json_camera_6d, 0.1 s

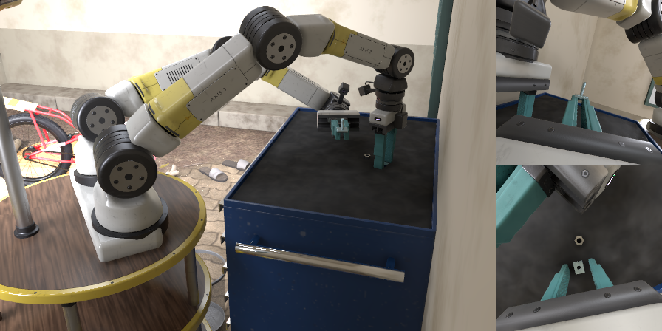R 352 -13 1311, 3 91 42, 63 -34 69, 42. L 235 -79 1260, -8 36 -93, -100 -1 8, 10. Camera 568, -3 -90 -43
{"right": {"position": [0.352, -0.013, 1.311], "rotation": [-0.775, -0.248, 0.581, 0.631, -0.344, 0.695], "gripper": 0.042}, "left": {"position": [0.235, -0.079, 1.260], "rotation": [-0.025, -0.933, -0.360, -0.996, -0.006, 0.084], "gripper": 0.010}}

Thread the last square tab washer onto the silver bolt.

{"right": {"position": [0.353, -0.012, 1.311], "rotation": [-0.769, -0.252, 0.587, 0.638, -0.342, 0.690], "gripper": 0.002}, "left": {"position": [0.235, -0.079, 1.260], "rotation": [-0.025, -0.933, -0.359, -0.996, -0.006, 0.084], "gripper": 0.000}}
